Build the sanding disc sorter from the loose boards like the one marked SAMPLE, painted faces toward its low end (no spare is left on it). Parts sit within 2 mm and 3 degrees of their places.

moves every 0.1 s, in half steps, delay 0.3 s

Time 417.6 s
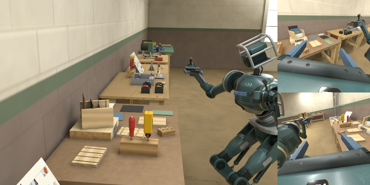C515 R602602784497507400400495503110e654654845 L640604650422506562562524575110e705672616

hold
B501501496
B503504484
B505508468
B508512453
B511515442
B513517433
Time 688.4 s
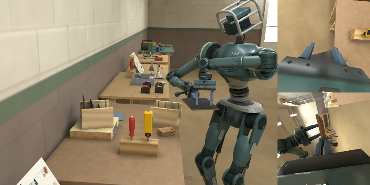C515 R576613648505509401495600509005e561609774 L581608607492592462406505532060e647548585

R427484591516452530500e494414534 L472490543524564499500
R424482591514454534500e499436521 L472490543523564503500
R421484591516460538500 L470488544523566508500
R417484592519464544500 L470488544523568511500
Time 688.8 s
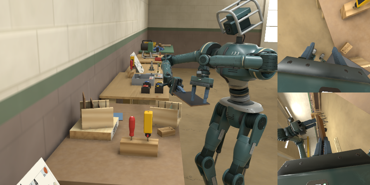C515 R562609665538522410477596514005e551579786 L576606615484598484428500569060e648550584

R415486594524470547500 L472486543520566514500
R414486592528474548500 L472486543518564518500
R410486594533478549500 L470486544518564524500
R408486592537482548500 L472486543518562527500
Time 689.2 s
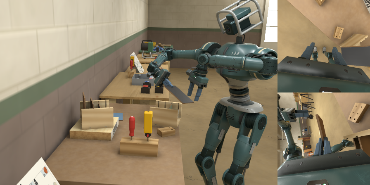C515 R546605685551547428446583515005e552567790 L570604625478597510469484594060e648553583

R411488589540486545500e499456493 L472484543517562528500
R420492581540490539500 L472484543516560532500
R437498561531492528500 L473484544516558538500
R463504534518496515500 L473484541514556540500e489532506
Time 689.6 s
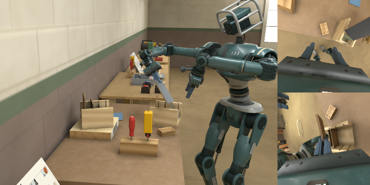C515 R531602703541575448422559522005e553559791 L565601633473591531511471595060e647559583

R482506516509498508500 L472484543513554544500
L472482543514552548500
L473482541513548549500
L476484538513544549500
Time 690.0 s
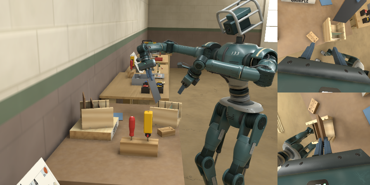C515 R518602716526591469411535528005e552554790 L558597643469577557562471573060e645566584

L482486533510534541500
L486490523507524530500
L492494511503514517500
hold
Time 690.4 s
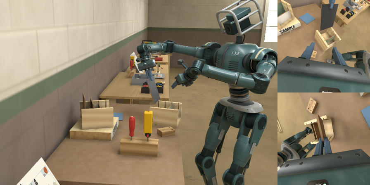C515 R517602716526592470410534528005e552554790 L553593652468558575589491545060e641575587

L500498500501500501500
hold
hold
hold
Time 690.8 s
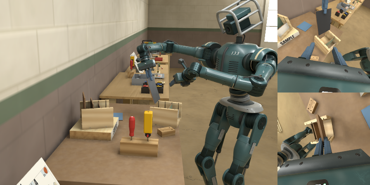C515 R517602716526592470410534528005e552554790 L551592654469553579593500537060e639579589

R499504496
R496508493
R494510489
R493512487
R494510492
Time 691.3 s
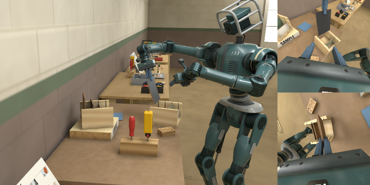C515 R517603716526592470410534528005e552554790 L552592654468553579593500537060e640579589

R497508497
R500506500
R501504501
R501502504
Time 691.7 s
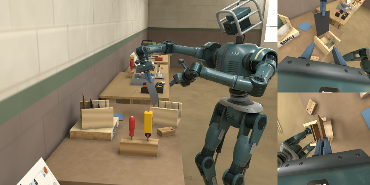C515 R516605714526592470410534528005e551554787 L552592654468553579593500537060e640579589

R503502506
R501502504501498499500
R500504500504498499500
R497504497
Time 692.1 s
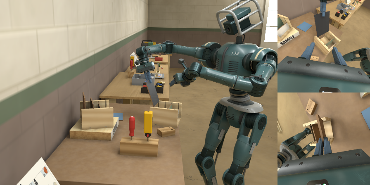C515 R516606714525592470410534528005e551555788 L552592654468553579593500537060e640579589

R497504497504500499500
R494502500
R494500503501500501500
R499498501501500504500
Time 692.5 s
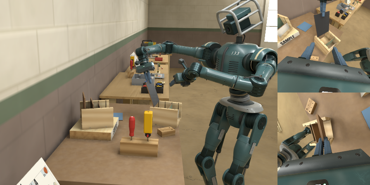C515 R516606714526592471410535528005e551555787 L552592654468553579593500537060e640579589

R504496499504500510500
R516494496506500520500
R527494493507500527500
R531494491509500528500
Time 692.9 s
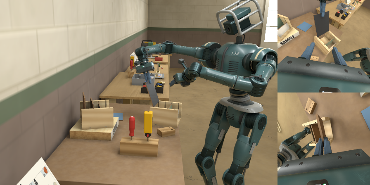C515 R515607714526592471410534528005e550555786 L552592654468553579593500537060e640579589

R532496490507500527500
R528502491506500523500
R525506491506500520500
R521506493504500516500
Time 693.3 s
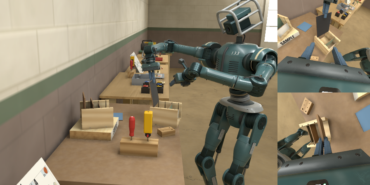C515 R521605712509597477406516529005e553553790 L552592654468553579593500537060e640579589

R517504494503500511500
R511502497
R504502499501500501500
hold
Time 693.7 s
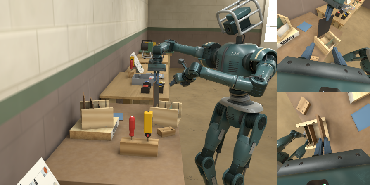C515 R526606710496598481405502530005e554552792 L552592654468553579593500537060e640579589

hold
R501510501
R501522501
R500540500
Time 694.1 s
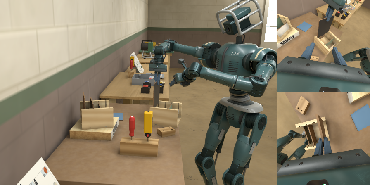C515 R527607710494598482405500530005e554552792 L552592654468553579593500537060e640579589

R500552500
R500558500
R500556500e497510497
R500552500
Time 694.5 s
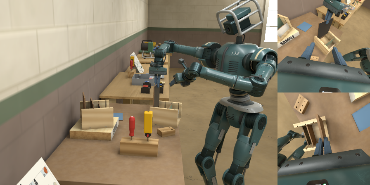C515 R527611710494598482405500530005e553553792 L552592654468553579593500537060e640579589

R500544500 L500500500
R500532500
R500522500
R500514500
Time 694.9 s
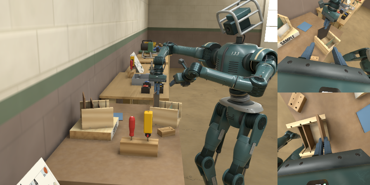C515 R527625710494598482405500530005e552556791 L552592654468553579593500537060e640579589

R501508501
R500504500
hold
hold
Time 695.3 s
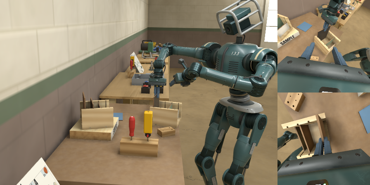C515 R527629710494598482405500530005e552558790 L551592654468553579593500537060e640579589

R500500500
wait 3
R500500500500500500517
R501502499
hold
R500500500
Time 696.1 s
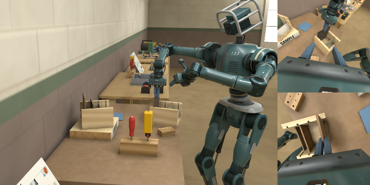C515 R527629710494598482405500530005e552558790 L552592654468553579593500537060e640579589

R500490503
R501478504
R501454507
R501434507
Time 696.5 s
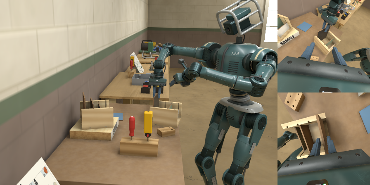C515 R527630710494598482405500530022e552558790 L552592654468553579593500537060e640579589

R501434504
R501446501
R500472500
R500490500
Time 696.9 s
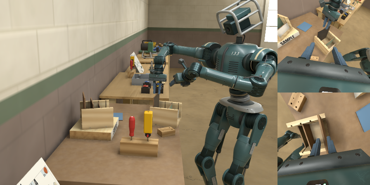C515 R527621711494598481405500530022e553556792 L551592654468553579593500537060e640579589

hold
hold
hold
B501500496
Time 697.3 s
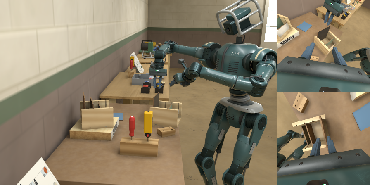C515 R528613711494598482405500530022e554554793 L552592654468553579593500537060e640579589

B501501489
B502501481
B504502474
B505502467
B506503460
B507503452
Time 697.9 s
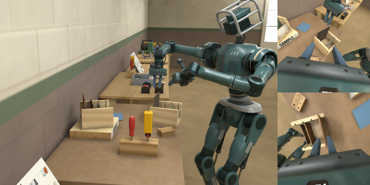C515 R527613715494598482405500533022e556554795 L550592657471553580594500535060e636579589

B508504446
B508504440
B509504435
B510505430
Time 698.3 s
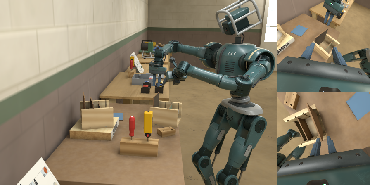C515 R527613728491598483410500543022e565554805 L543592668480553583597500523060e620579591

B511505426
R500500500 B511505421
B511505419
B512505418
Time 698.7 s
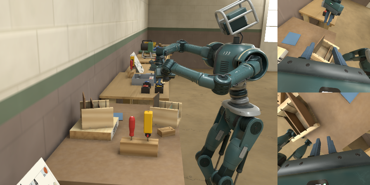C515 R530613749488598484420500560022e582554817 L534592687496553585600500505060e596579597

B512505416
B512505414
B512506414
B512506415
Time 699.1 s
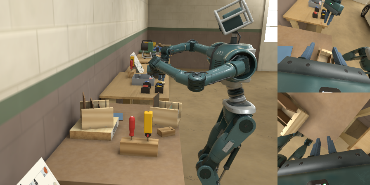C515 R540613775485598488436500577022e607554829 L529592713516553583598500481060e568579611

B512505416
B512505418
B512505422
B511505424
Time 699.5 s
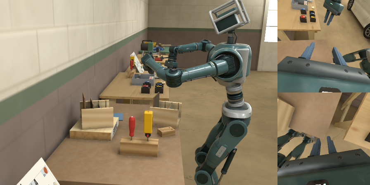C515 R557613798482598492458500591022e635554834 L531592742537553577590500457060e542579633

B510505430
B509504433
B509504439
B508504445
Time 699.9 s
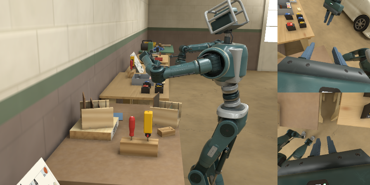C515 R577614816481598496480500598022e661554832 L538592767554553566577500437060e524579659

B507504451
B506503458
B505502465
B504501471
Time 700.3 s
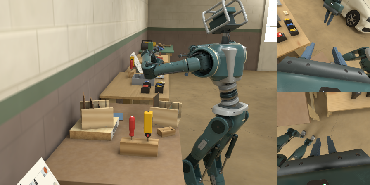C515 R595614826481598500498500600022e681554826 L548592785565553555564500424060e514579681

B503501479
B502501487
hold
hold
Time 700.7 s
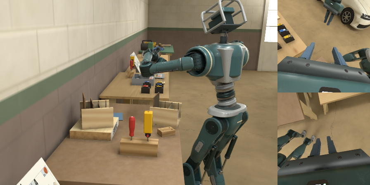C515 R607614830481598502509500600022e692554821 L556592795571553547556500417060e511579695

hold
hold
hold
R497508489494502506514 L490506493492496500530
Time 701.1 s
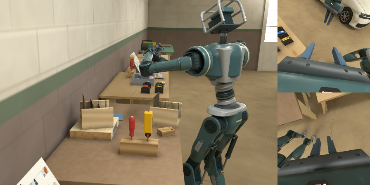C515 R610613831481598502512500599022e695554820 L558592797572553546554500416060e510579698

R493518473484506513500 L479512485482492499500
R489534449472512523500 L459522473466484500500
R484546431461518531500 L443532461452478500500
R481554419451524536500 L431540451442474502500
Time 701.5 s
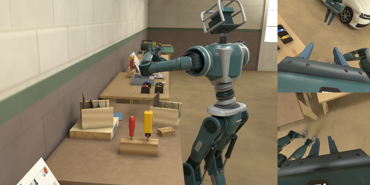C515 R609615830478598500513503599033e695555820 L556593796571555545556496417070e510579698

R480552418448526536500 L428542448439472502500
R480552418448530533500 L423542447441470503500
R480552418445532530500 L421544444442466507500
R480548421446534528500 L422544442443466511500
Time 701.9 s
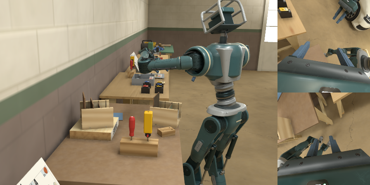C515 R605624815455586477522536591036e702562818 L544600788564569534568470433090e508574695

R483546427451536527500 L419544442445466513500
R486538443460532523500 L432536452456470513500
R489530458470526518500 L446528463469474514500
R490526462473522516500e507544487 L452524466475478514500
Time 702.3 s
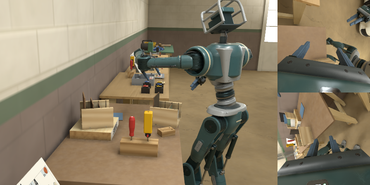C515 R601635798430561462528572563036e707569815 L526609776552584515583454470090e507569693

R491526463476522516500e507552482 L453524468476480513500
R490524468479520516500 L455522472479480513500
R491524469479520516500 L457522472482478516500
R491522469482518516500e518568456 L457522472483480514500
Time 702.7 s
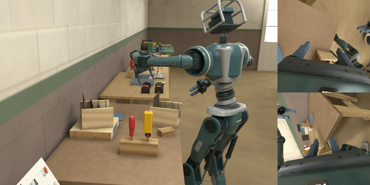C515 R598642789416542465527588540036e708579812 L514615768542591504591459497090e506567692

R493522467480520517500e515568450 L456522470483480514500
R490526462477522523500e515582433 L443528463482472521500
R490536451473528530500e512602408 L428536454480462528500
R491534455475528528500e505592404 L416540448483456534500e496492476
